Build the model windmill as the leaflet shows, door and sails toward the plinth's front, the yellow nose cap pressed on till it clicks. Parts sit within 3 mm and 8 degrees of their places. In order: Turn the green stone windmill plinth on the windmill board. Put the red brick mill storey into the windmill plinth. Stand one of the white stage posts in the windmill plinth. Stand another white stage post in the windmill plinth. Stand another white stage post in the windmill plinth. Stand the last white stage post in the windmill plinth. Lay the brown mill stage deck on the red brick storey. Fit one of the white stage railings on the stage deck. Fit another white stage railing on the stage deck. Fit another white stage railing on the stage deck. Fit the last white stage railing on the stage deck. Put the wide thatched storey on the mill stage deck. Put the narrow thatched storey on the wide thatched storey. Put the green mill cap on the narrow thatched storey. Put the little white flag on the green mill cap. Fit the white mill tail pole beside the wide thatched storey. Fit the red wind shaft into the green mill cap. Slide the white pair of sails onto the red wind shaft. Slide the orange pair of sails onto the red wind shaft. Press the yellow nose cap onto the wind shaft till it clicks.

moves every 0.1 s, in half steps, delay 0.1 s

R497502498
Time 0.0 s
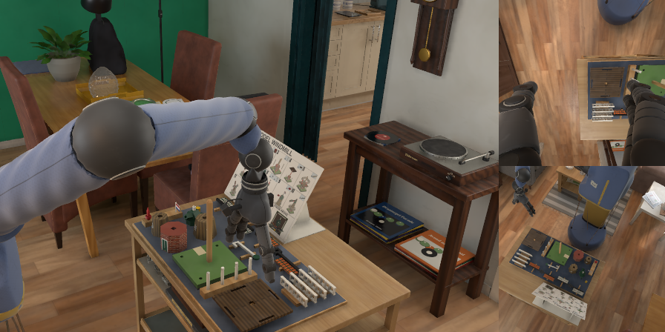C526 R507699533500600501454499589152t500408677i515590678m485590678e445584437

R497498498
R499490497e526492539
R499480497e526482539
R497470498e526470539
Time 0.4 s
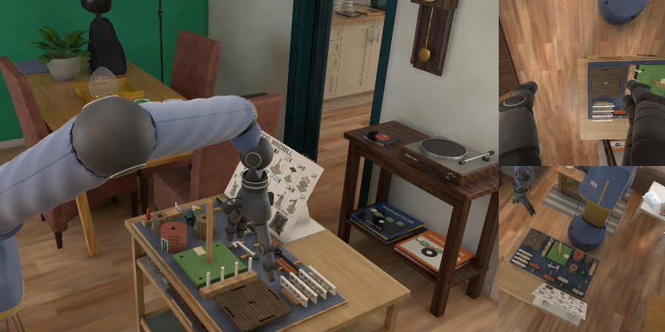C526 R507697533500600501454499589152t500408677i515590678m485590678e445583437

R497462498e526464539
R498454496e524458538
R498450496e523456539
R497452498e525456541
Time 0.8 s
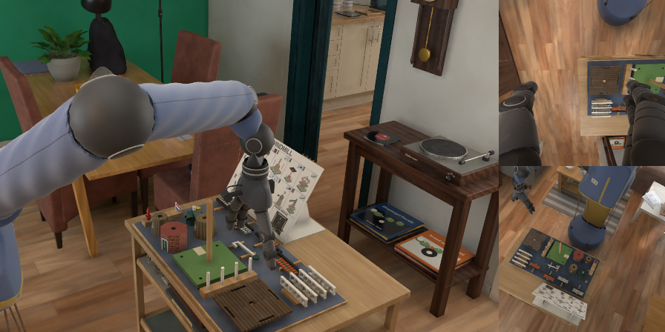C526 R507689533500600501454499589152t500408677i515590678m485590678e445576437

R497456498e526458542
R498460496e526460542
R498462496e526462542
R497462498e527462540
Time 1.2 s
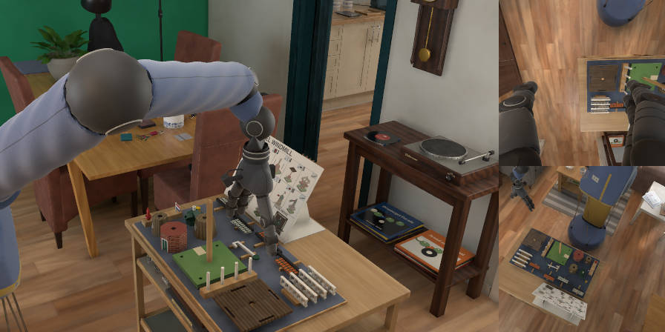C526 R507679532500600501454499589152t500408677i515590678m485590678e445566436

R497460498e529460541
R498458496e528458543
R499456497e526458542
R498458499e526460542
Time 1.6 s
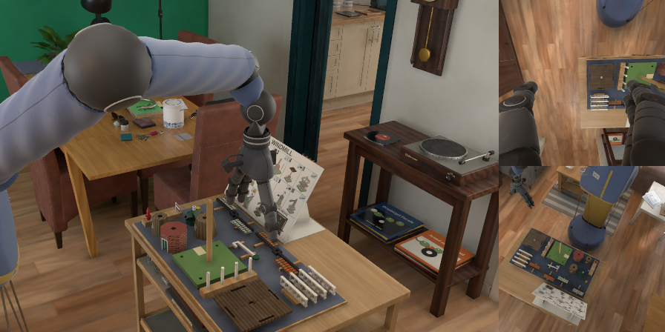C526 R507670532500600501454499589152t500408677i515590678m485590678e445557436

R497460498e528462543
R497460498e528460543
R498458496e528458543
R498458496e528458543
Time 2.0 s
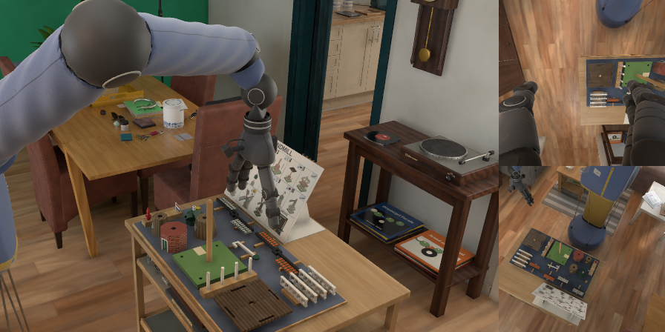C526 R507661533500600501454499589152t500408677i515590678m485590678e445549436

R498460496e528460543
R497460498e528460543
R497458498e527460544
R498462496e527462544
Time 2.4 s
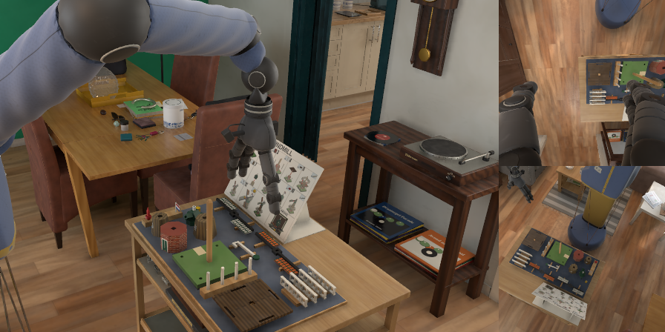C526 R507652533500600501454499589152t500408677i515590678m485590678e445540436

R498464496e530464544
R498460496e530460544
R497460498e530458544
R497468498e531462545
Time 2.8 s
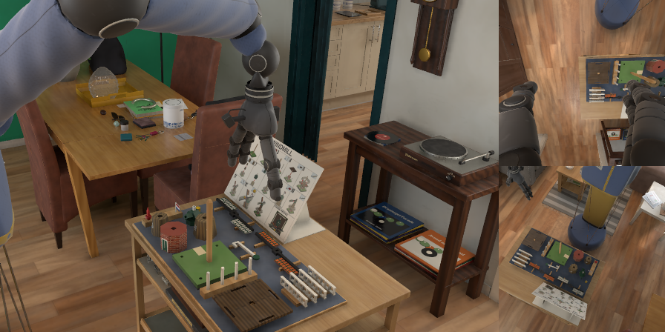C526 R507643533500600501454499589152t500408677i515590678m485590678e445531436

R498478496e533472546
R498488496e531484545
hold
hold
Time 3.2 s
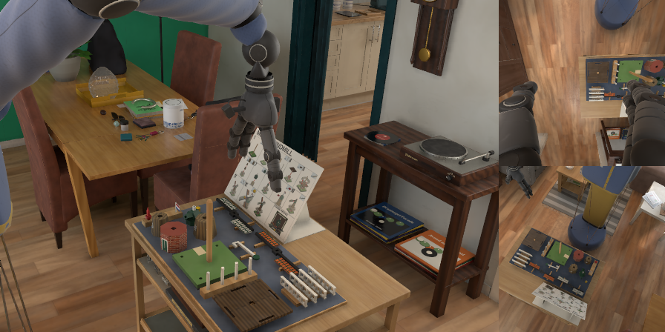C526 R507639533499600501454499589152t500408677i515590678m485590678e445525436

hold
hold
hold
B505502506
B515505518
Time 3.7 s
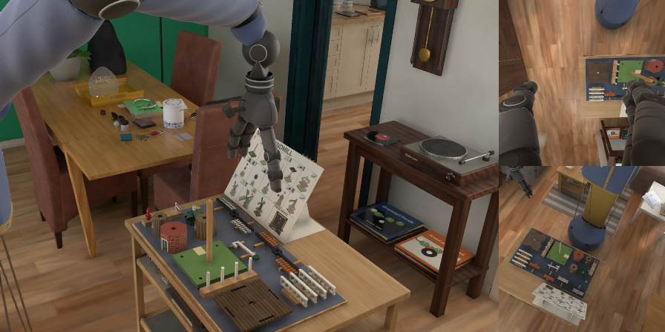C526 R507639533500600501454499589152t500408677i515590678m485590678e445525436

B525509529
B532512536
B534512538
B532510537
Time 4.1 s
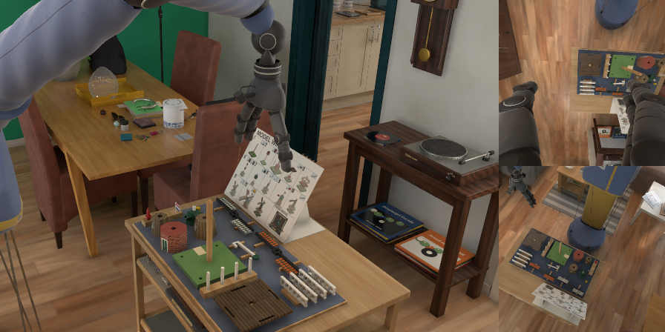C526 R514639558500600501446499584152t500408677i515590678m485590678e462525458

B525508530
B515505518
hold
hold
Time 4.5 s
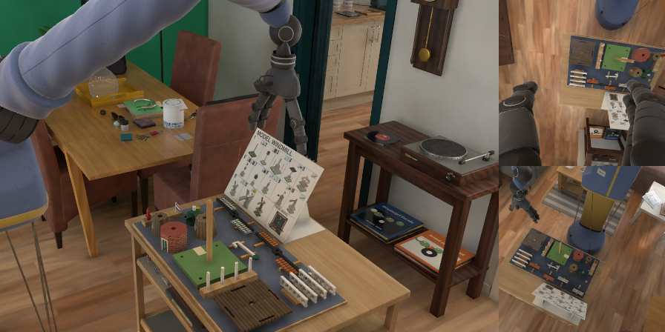C526 R522641582499600500440499580152t500408677i515590678m485590678e477524482

hold
hold
hold
hold
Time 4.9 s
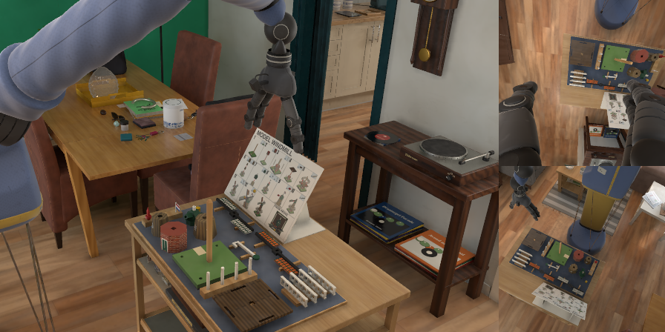C526 R519639580500600501440499580152t500408677i515590678m485590678e477524482

hold
hold
hold
hold
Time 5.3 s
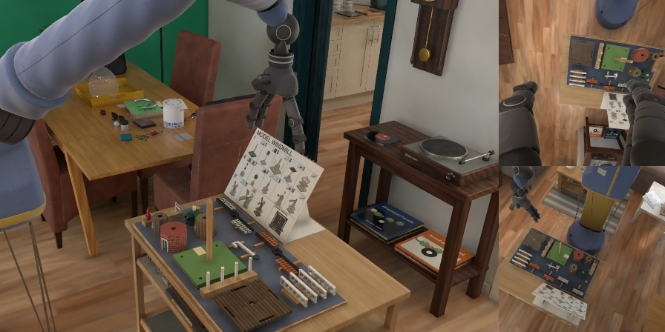C526 R520640582499600501440499580152t500408677i515590678m485590678e477524483

R497498501
R499498502
R500498500
R498496492500502500500
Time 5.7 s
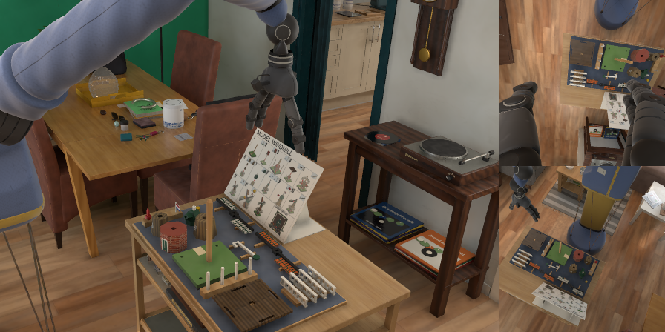C526 R521640581499600501440499580152t500408677i515590678m485590678e477524482

R499494483
R499492478501502498500e494502480
R499492474501504498500e490500478
R500492472503504499500e490502473
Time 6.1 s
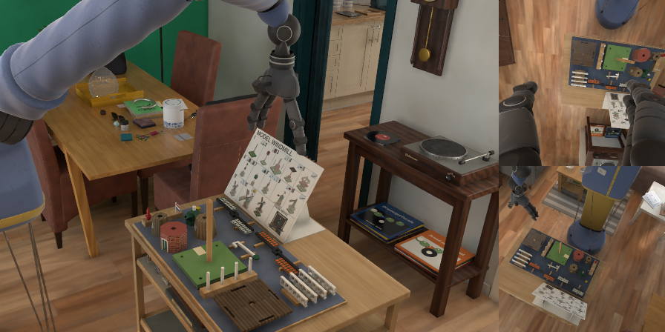C526 R521639577500600501441499581152t500408677i515590678m485590678e476524479

R501494471503504499500e491506469
R501492468503504499500e489506468
R501494463503504499500e488508465
R501494459503506499500e486508461
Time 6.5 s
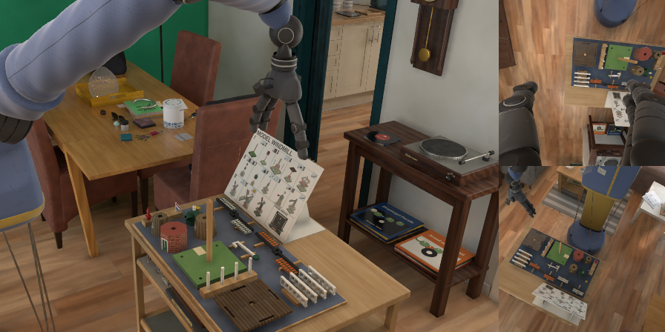C526 R522638570500600503444497583152t500408677i515590678m485590678e473524472

R499496455503506499500e485510458
R496496456503506499500e484512457
R495498455503506499500e483514455
R496500453504506500500e481516454
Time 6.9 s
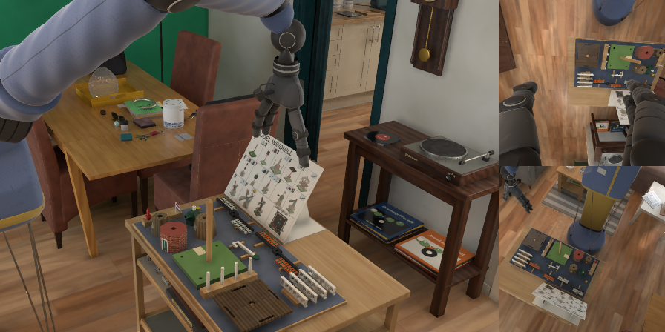C526 R523638560500600506448495585152t500408677i515590678m485590678e469526463

R496500453504506500500e481518451
R493504454504506500500e481522451
R490506454505506503500e482524449
R487510455505504503500e482528449
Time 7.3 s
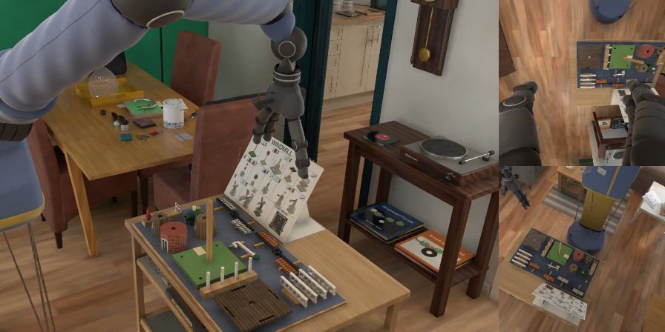C526 R523639550500599510452491587152t500408677i515590678m485590678e463529452

R485512458506504501500e480530448
R483514462506504501500e480534448
R481516465507504504500e482536449
R479520469509504505500e482540452
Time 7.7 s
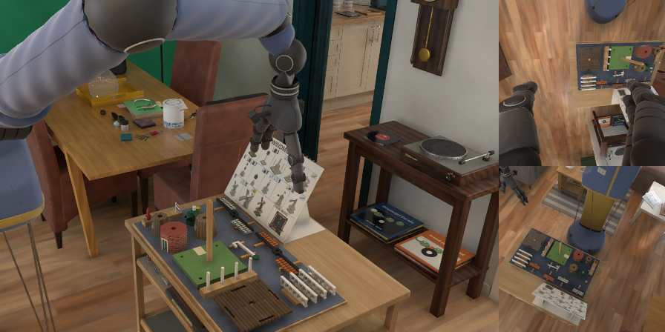C526 R520642541499599516454485588152t500408677i515590678m485590678e458535440

R480522471507504504500e484542453
R479522476508502502500e486544454
R476524481510502503500e486546457
R473526486509502505500e487548459
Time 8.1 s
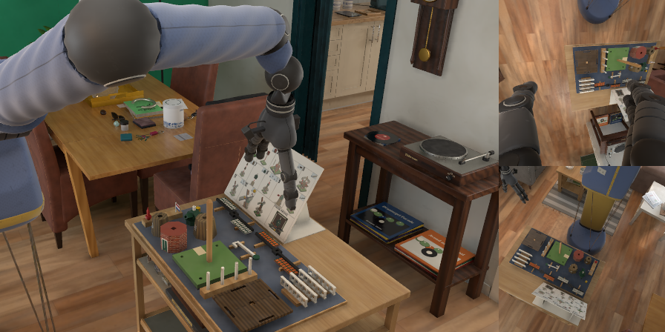C526 R517648535496597523457478588152t500408677i515590678m485590678e454544430

R473526491509500505500e489552463
R473526495509500505500e491552464
R472526500509500505500e495552469
R472526504509498505500e495554469
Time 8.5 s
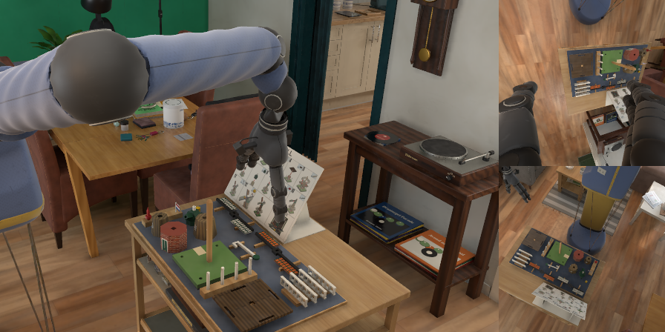C526 R511654533493595529459470586152t500408677i515590678m485590678e452554421

R472526509510496503500e497554475
R472526511510496503500e497552477
R471524513509498505500e500550481
R471524517509498505500e500550481
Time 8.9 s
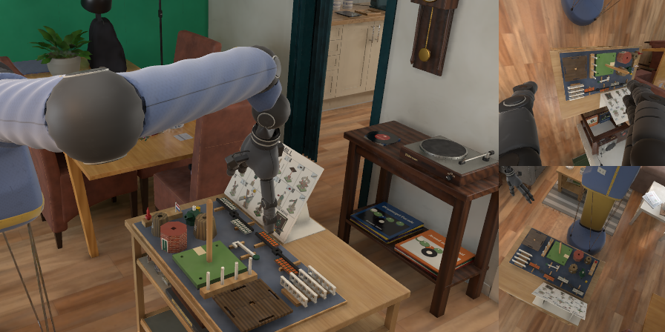C526 R506659535490593535458464583152t500408677i515590678m485590678e451565416

R471520520510496503500e499548483
R471520520510496503500e500546488
R473518521509496505500e504542493
R475516522507494504500e506538494
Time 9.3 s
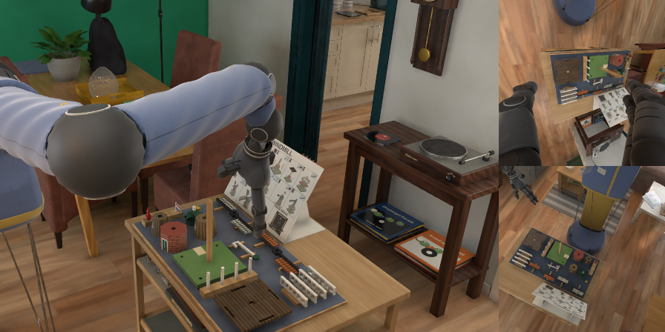C526 R500665539485590542457456579152t500408677i515590678m485590678e451575413

R474514524507494504500e507534497
R475512522505496503500e505530496
R478510522506496501500e502526497
R478508522506496501500e503524499
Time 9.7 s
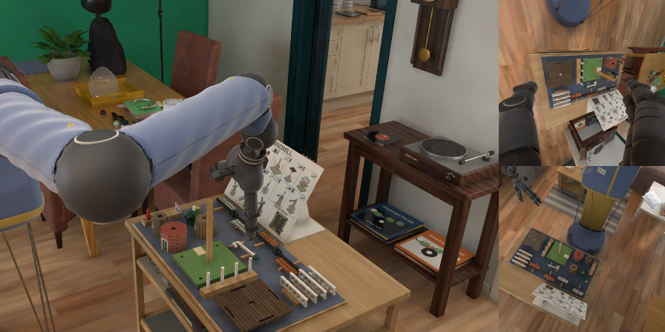C526 R496669544481587545456451575152t500408677i515590678m485590678e453584412

R479508520505496503500e505518503
R482506517503496502500e504514500
R485504517504496500500e502514501
R486502515
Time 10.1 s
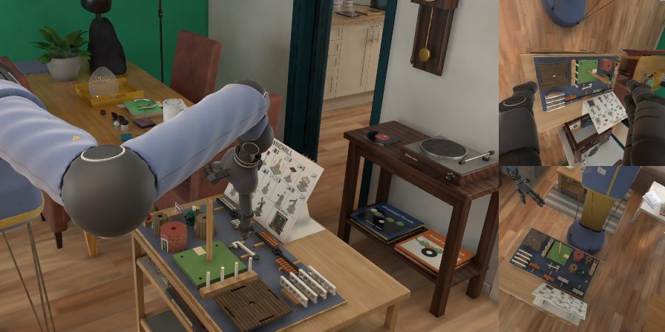C526 R492671547479585548454448572152t500408677i515590678m485590678e454590412

R487502511503498502500
R488502509
R491500506
R494498506
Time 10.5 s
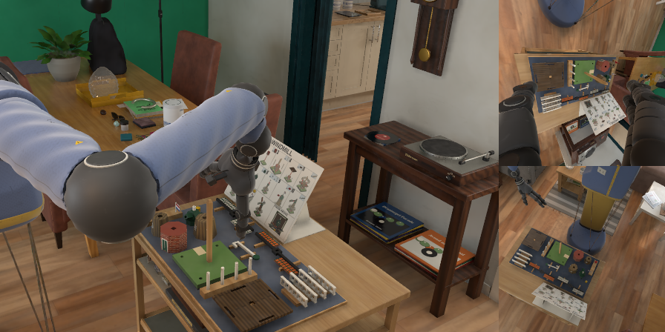C526 R490672550477584549454446571152t500408677i515590678m485590678e455592412

hold
R496496502500498500500
hold
hold
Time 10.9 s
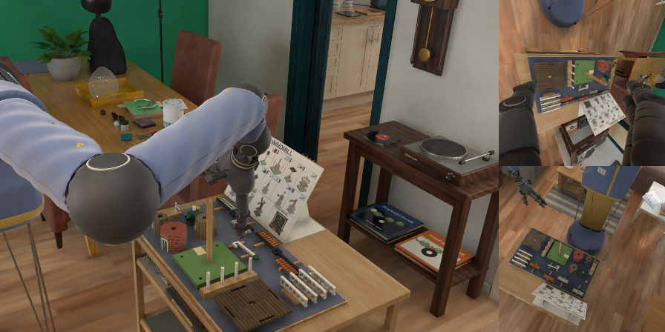C526 R490672550477584549453446570152t500408677i515590678m485590678e455593413

hold
hold
R495496501
R493494503
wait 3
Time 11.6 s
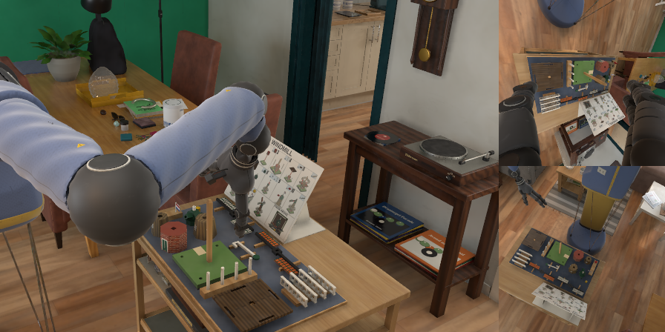C526 R490671550477584549453446570152t500408677i515590678m485590678e455593413

hold
R496498502
R495500504
R494502506502500501500e498504499
R495502509
R497504510
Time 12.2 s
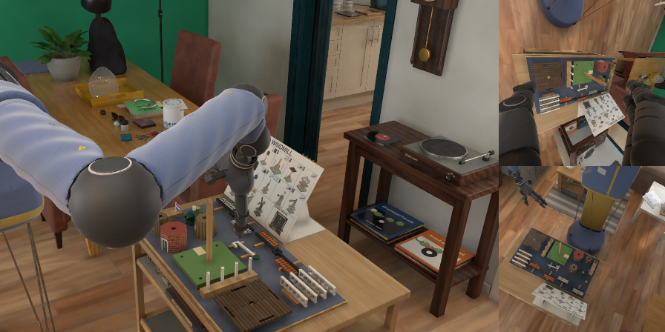C526 R489672551476584550454445570152t500408677i515590678m485590678e456594413

R494506510502500501500
R493506512
R493508515502498501500e507514504
R493510519503498502500e509520505
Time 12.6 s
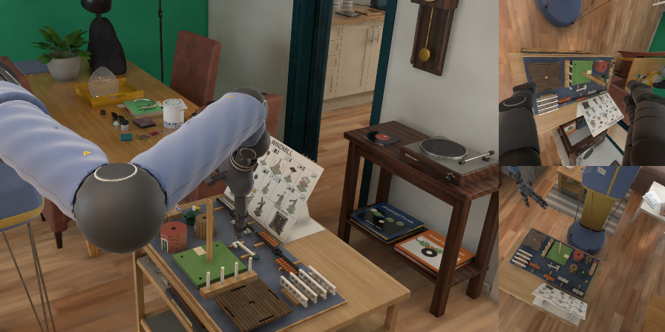C526 R489674553476583550454444569152t500408677i515590678m485590678e457597413

R492510521503498502500e510524503
R491510523504498500500e509522505
R490514524503498502500
R490514529503496502500
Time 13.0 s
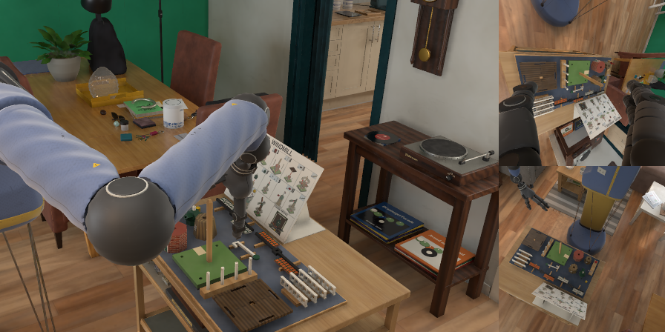C526 R488677558474581552454442567152t500408677i515590678m485590678e460603415

R489514531503496502500
R488514532503496502500
R487514534503496502500
R484516537503496502500e519528519
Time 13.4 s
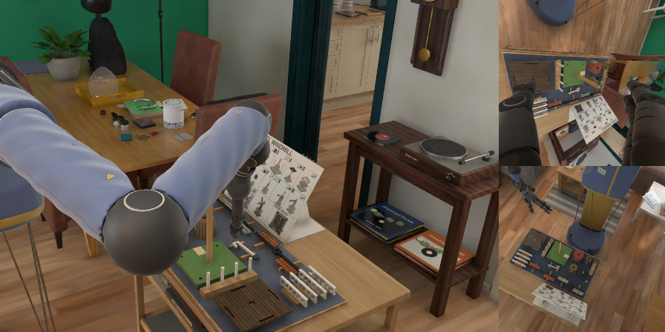C526 R486681564470579553453439564152t500408677i515590678m485590678e464610419

R484514542503494502500e523522523
R483514544503494502500e526524527
R482514545502492501500e526526530
R478516548502492501500e530524535
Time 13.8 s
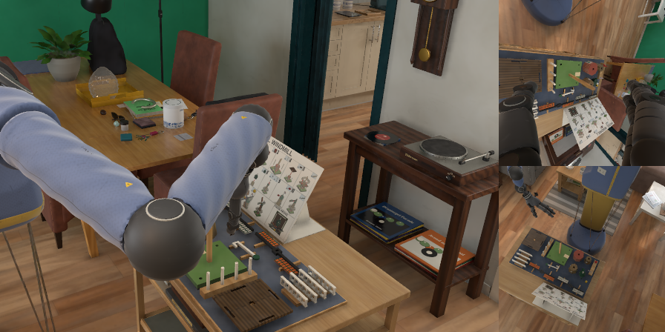C526 R483684573466577554451437560152t500408677i515590678m485590678e470616425

R479512550503492499500e531524537
R479512550503492499500e528522535
R476512551503490499500e530520539
R475510553501490498500e535516547
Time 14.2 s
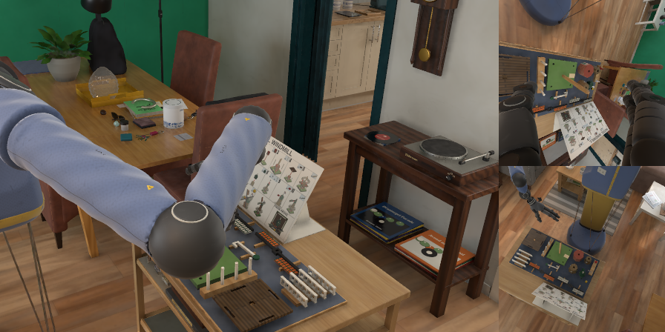C526 R479688584463576553448436556152t500408677i515590678m485590678e477622434

R475510553500490500500e536510549
R475510553498490499500e534506548
R475508553499488497500e535504551
R473506552500488496500e533502553
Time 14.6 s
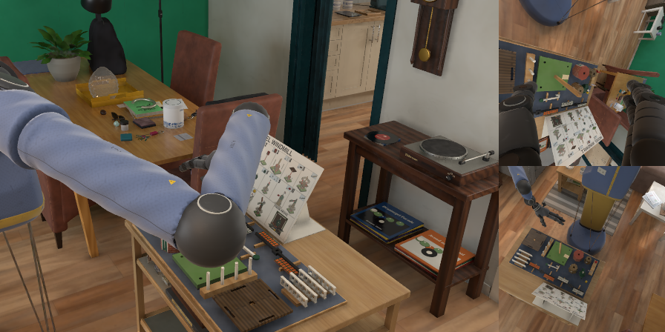C526 R474691595459577549443436552152t500408677i515590678m485590678e485625445

R472506551499488495500e534496556
R473506549497488493500e536492561
R474506547496488495500e532494559
R475504546497486493500e530486558
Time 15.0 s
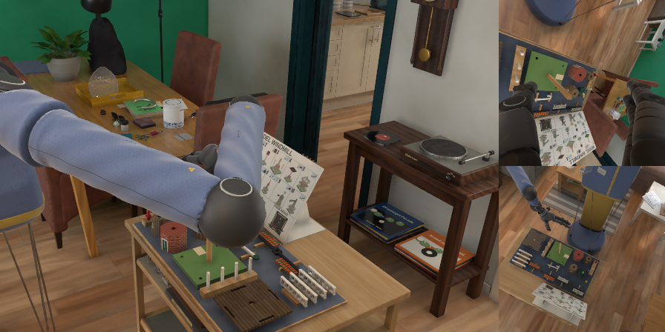C526 R469693606457579544436439547152t500408677i515590678m485590678e493625458

R476504544495486492500e532480564
R478502540495488492500e531476565
R479504539495488490500e527472563
R481502535495488490500e523470558
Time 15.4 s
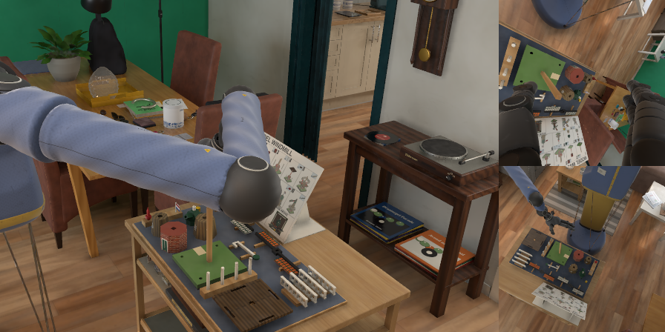C526 R465695615457582538429444542152t500408677i515590678m485590678e501621473

R483502532495488490500e521464557
R485502528493488489500e521460562
R487502525493488489500e519460561
R491502523493488489500e517458557
